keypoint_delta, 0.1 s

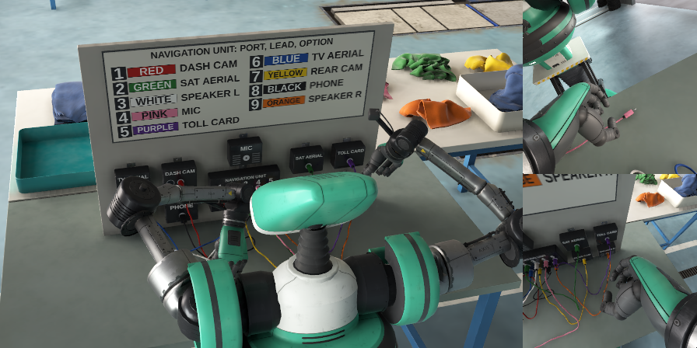R 296 978 1417, -55 84 -3, 34 25 91, 12, tips 17 28 106, 18 66 108, 6 43 75, -10 40 66, -21 39 59. L -82 1171 1228, -31 95 -5, -19 -1 98, 12, tips 17 -28 106, 17 -66 107, 6 -43 74, -10 -40 66, -21 -39 59. Base. Camera 1272, 2 57 82, 100 -3 0

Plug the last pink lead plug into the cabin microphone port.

R500500500499499495502501504t500499500i500500500m500500500l500500499 L497532504495499488508498482t500500500i500500500m501500499r499500500l500500500 B500500500
